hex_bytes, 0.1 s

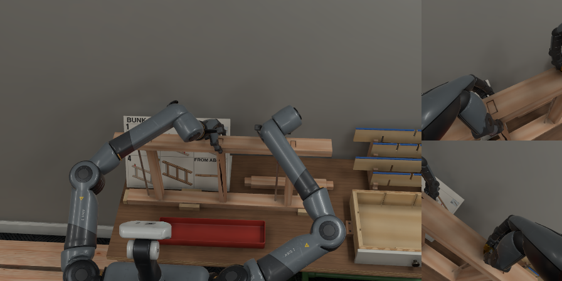R 170 1314 1220, 0 100 -1, 8 1 100, 10, tips 17 30 123, 24 55 125, 6 59 125, -13 40 63. L -31 1340 1235, 35 94 -3, -9 0 -100, 51, tips 17 -14 123, 27 -81 125, 6 -81 125, -14 -43 56. Base. Camera 1692, -3 73 68, 100 5 0

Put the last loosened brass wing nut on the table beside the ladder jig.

8018017F9800800800FFF8008008008008008008008008007FF80D7F3800800800800800800A05800800800800800800800800800800800800800800800
